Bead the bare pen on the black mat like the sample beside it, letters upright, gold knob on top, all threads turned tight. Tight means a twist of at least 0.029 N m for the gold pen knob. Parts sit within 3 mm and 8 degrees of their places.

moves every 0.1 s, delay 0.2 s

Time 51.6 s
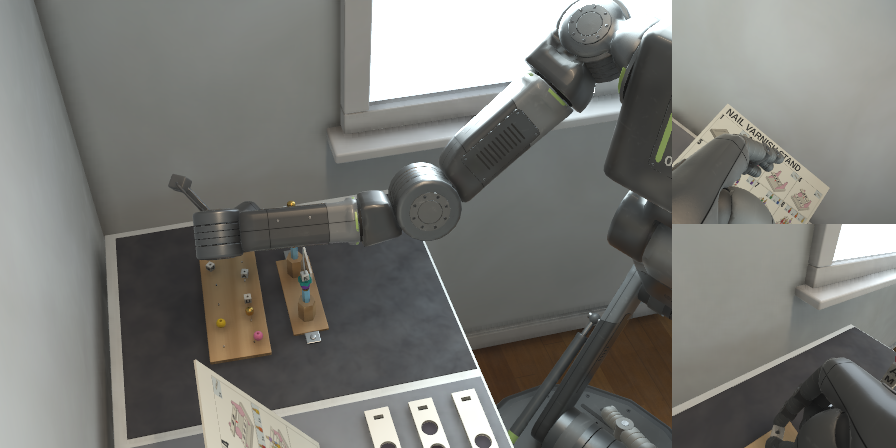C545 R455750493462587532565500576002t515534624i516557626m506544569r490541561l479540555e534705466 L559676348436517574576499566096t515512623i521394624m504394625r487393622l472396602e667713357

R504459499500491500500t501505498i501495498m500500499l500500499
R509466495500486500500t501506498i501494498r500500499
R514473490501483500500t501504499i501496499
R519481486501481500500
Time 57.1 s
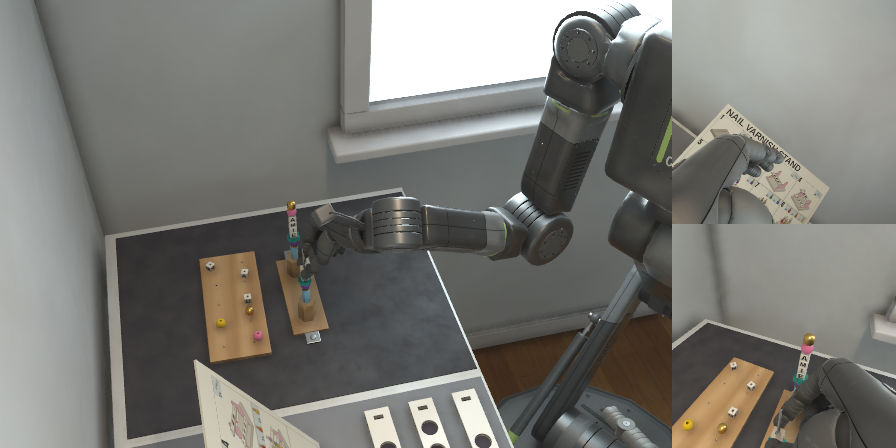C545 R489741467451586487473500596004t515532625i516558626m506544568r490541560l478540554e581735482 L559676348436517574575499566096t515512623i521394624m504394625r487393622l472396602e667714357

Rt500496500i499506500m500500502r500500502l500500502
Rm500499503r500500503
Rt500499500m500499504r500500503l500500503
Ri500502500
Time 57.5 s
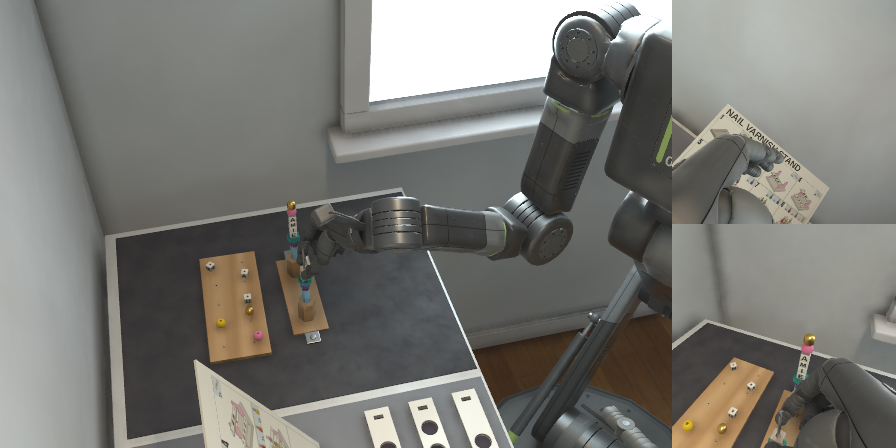C545 R489741467451586487474500596010t515529625i515562625m506544570r490541561l478540556e581735482 L559676348436517574576499566096t515512623i521394624m504394625r487393622l472396602e667714357

Rm500500502r500500502
Rm500500502r500500502l501500501
R500495500
R500486500r500499501
R500475501r500499501l500499501
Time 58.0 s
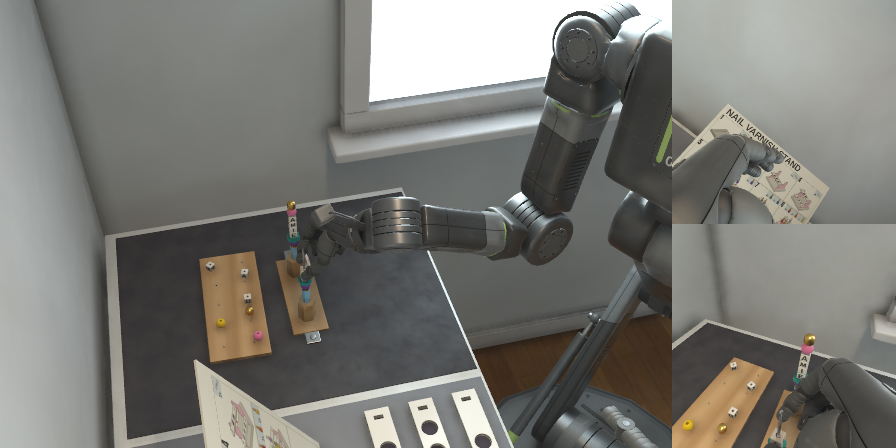C545 R489741467451586487473500596011t515528625i515565625m507543574r490541565l478540558e581735482 L559676348436517574575499566096t515512623i521394624m504394625r487393622l472396602e667714357

R499465502
R492463506500497500500e477495498
R482468512499491502500e474495509
R471479520498487503500e478497519
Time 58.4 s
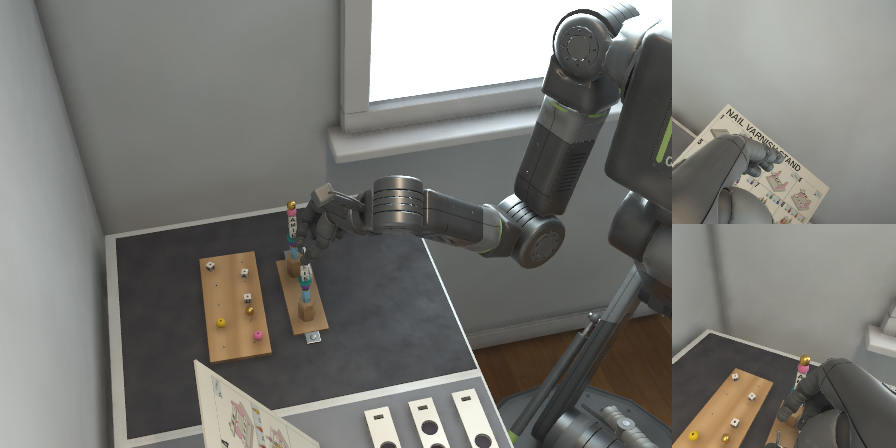C545 R488729467451586486473500596011t515528625i515565625m507543574r490540566l478539559e577734480 L559676348436517574575499566096t515512623i521394624m504394625r487393622l472396602e667714357

R464490525497484504500e481498529
R461497527497482504500e480497545
R460500527497482504500e482495548
R460500528497482504500e484493542
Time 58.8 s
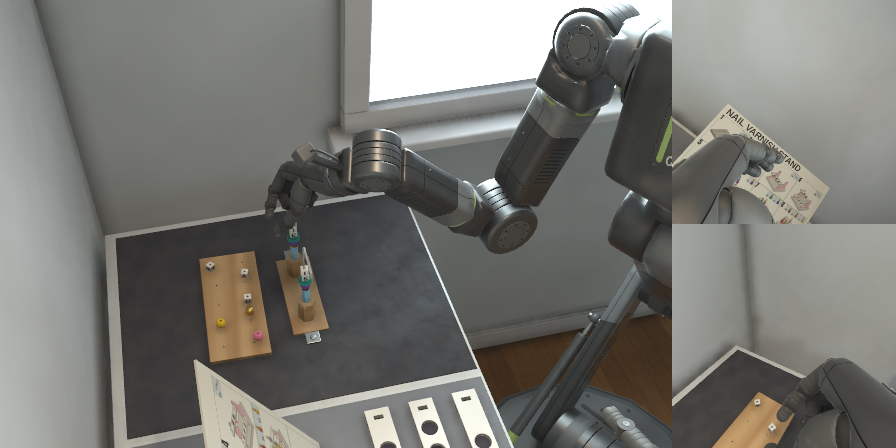C545 R476722475452584474455501589011t515528625i515565625m507543574r490540566l478539559e568732486 L559676348436517574576499566096t515512623i521394624m504394625r487393622l472396602e667713357

R460500527496482504500e486491535
R461504526496482505500e487490533
R461509525497482505500
R467520522497483504500
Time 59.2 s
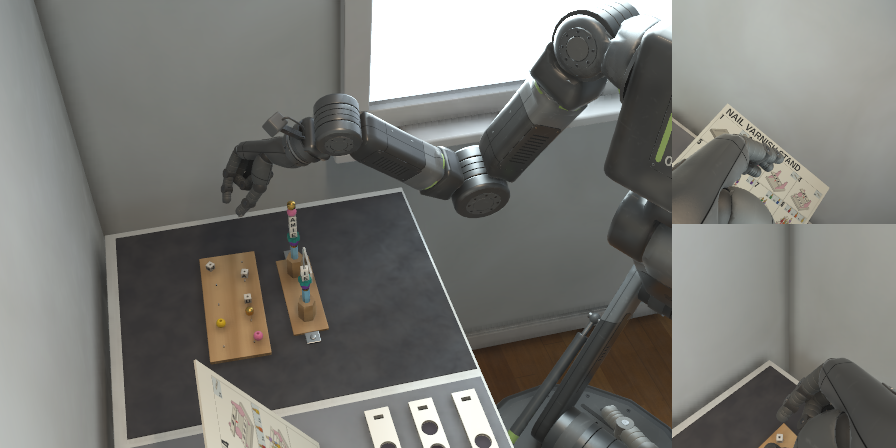C545 R459722485456580458433502574011t515528625i515565625m507543574r490540566l478539559e560729504 L559676349436517574575499566096t515512623i521394624m504394625r487393622l472396602e667714357

R476530516497484504500
R488541510498488503500
R496548505499494502500
R500550501499498501500
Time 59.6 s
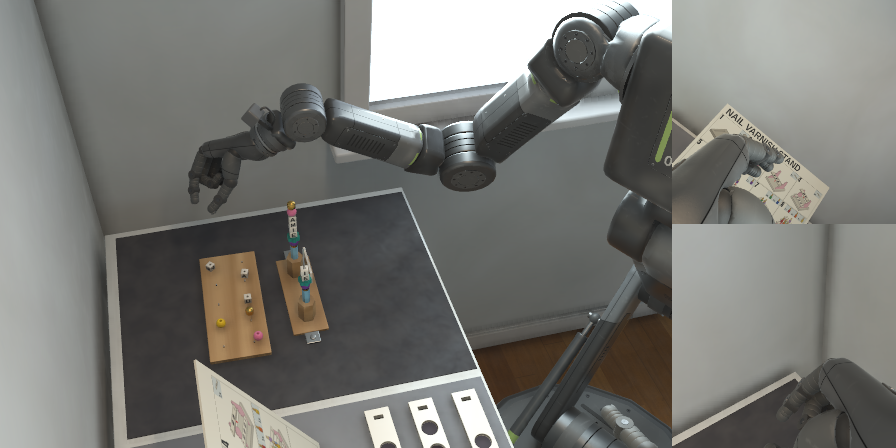C545 R446731493464575445417501556011t515528625i515565625m507543574r490540566l478539559e557726515 L559676349436517574575499566096t515512623i521394624m504394625r487393622l472396602e667714357

R502548499
R502541499
R501535499
R500526500
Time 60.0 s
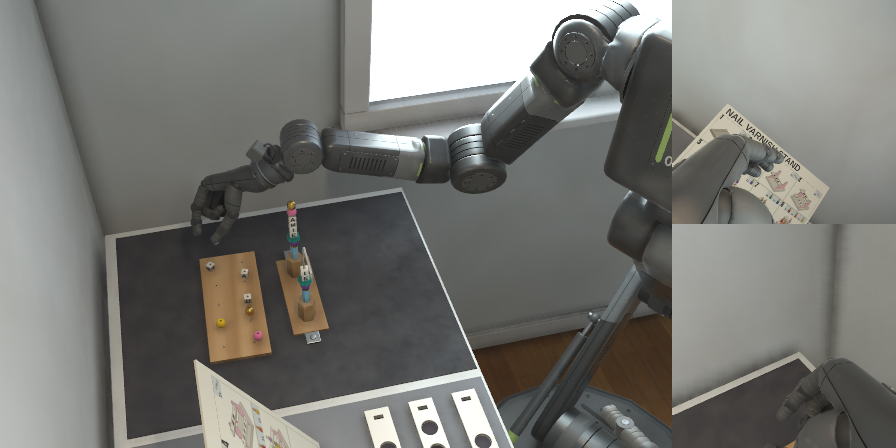C545 R446751493465575443415500553011t515528625i515565625m507543574r490540566l478539559e561727516 L559676349436517574575499566096t515512623i521394624m504394625r487393622l472396602e667714357

R501518500
R501511499
hold
hold
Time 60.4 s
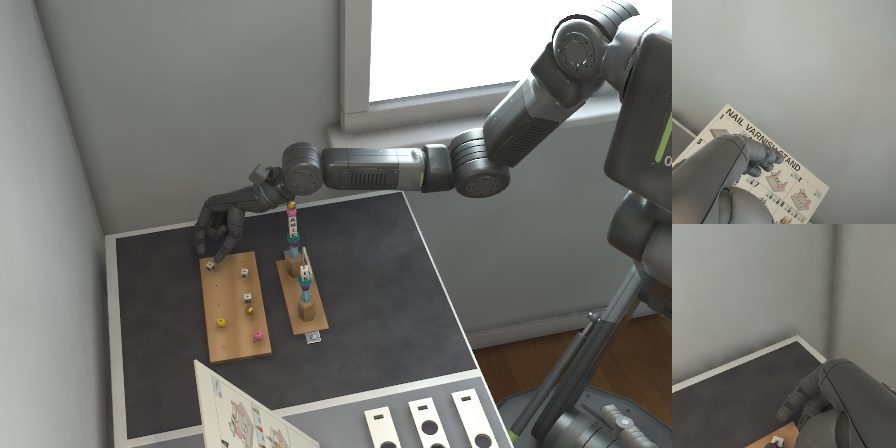C545 R446762493465574443415500553011t515528625i515565625m507543574r490540566l478539559e563728514 L559676349436517574575499566096t515512623i521394624m504394625r487393622l472396602e667714357

hold
hold
hold
R501498499
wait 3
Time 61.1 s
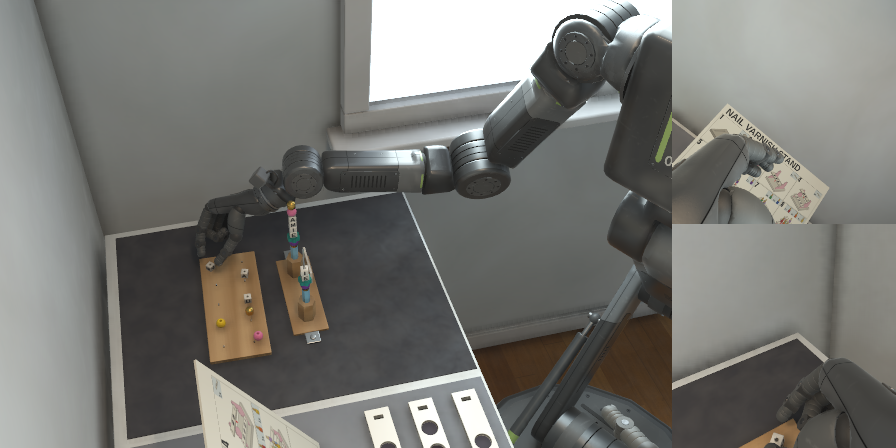C545 R446762493465574443415500553011t515528625i515565625m507543574r490540566l478539559e563729514 L559676349436517574575499566096t515512623i521394624m504394625r487393622l472396602e667714357

R500500499
R500502499500500501500
R500506499
R500510500
R500509500
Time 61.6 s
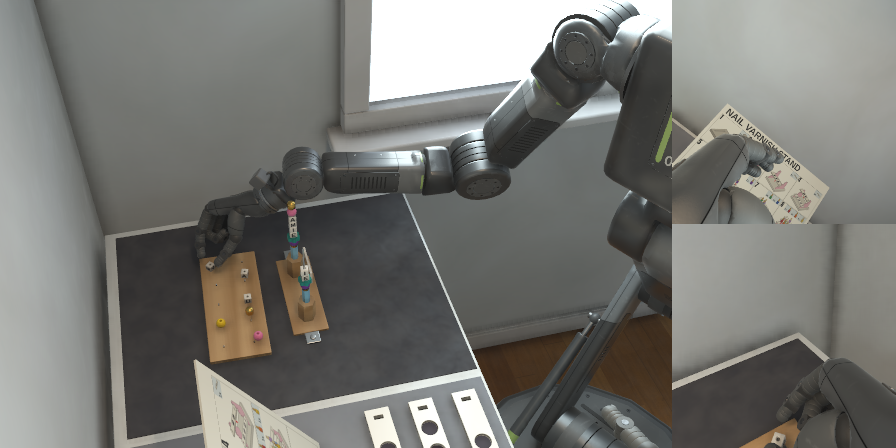C545 R446763493464574443415500553011t515528625i515565625m507543574r490540566l478539559e563729514 L559676349436517574575499566096t515512623i521394624m504394625r487393622l472396602e667714357

R500506500
R501503500
hold
hold
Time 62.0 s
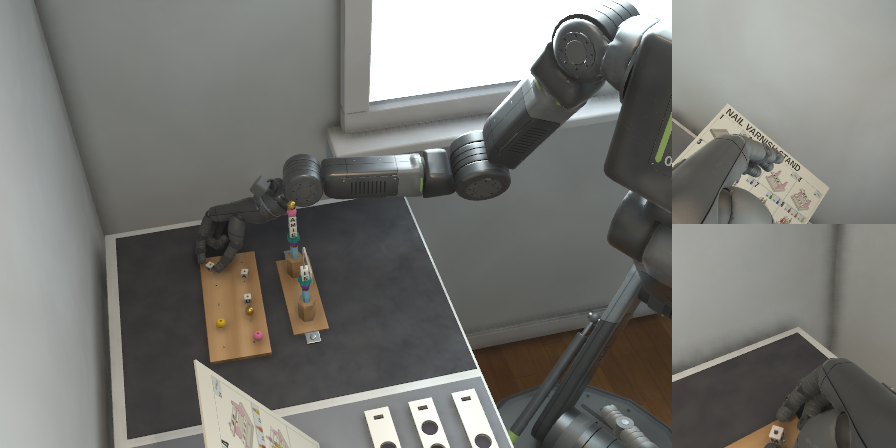C545 R446767493464574443415500553011t515528625i515565625m507543574r490540566l478539559e562729513 L559676349436517574575499566096t515512623i521394624m504394625r487393622l472396602e667714357

hold
Rt500504499i500497500
Rt500506499i500495500
Rt500506500i500495500
Ri501495500
Rt500503500i501495500
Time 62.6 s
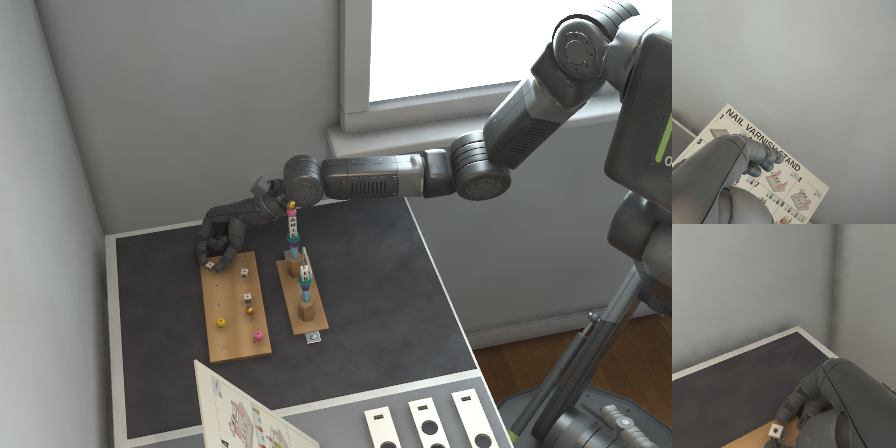C545 R446767493464574443415500553006t515532624i515563625m507543574r490540566l478539559e563729513 L559676349436517574575499566096t515512623i521394624m504394625r487393622l472396602e667714357

Rt500505500i501495500
Rt500504499i500496499m500500499
Rt500505498i500496498m500500497r500500498l501501498
R500498499r500500497
